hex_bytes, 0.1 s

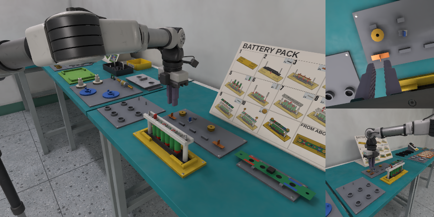R 32 336 728, 0 100 1, 60 0 -80, 16. Base. Camera 409, -1 45 89, 100 1 0

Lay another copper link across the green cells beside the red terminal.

8037FD80C800800800DB5800800800
